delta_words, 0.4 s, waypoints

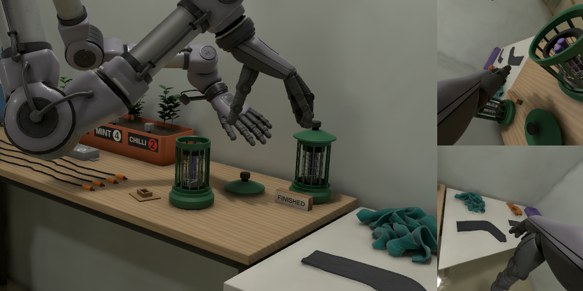R 88 222 1034, 0 100 0, 99 0 12, 96, tips 15 -12 123, 26 105 124, 5 106 125, -16 106 122, -40 102 103. L 68 425 1640, 32 95 6, -52 12 84, 29, tips 56 -104 74, 30 -143 97, 5 -153 102, -20 -145 98, -44 -122 85. Base. Camera 1362, 1 25 97, 100 -4 0

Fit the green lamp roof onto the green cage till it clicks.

R right 0 tipaway 0 L right 14 down 49 away 27 tipaway 10 cw 2 tipright 3 open 1t500500500i500500500m500500500r500500500l500500499 B500500500
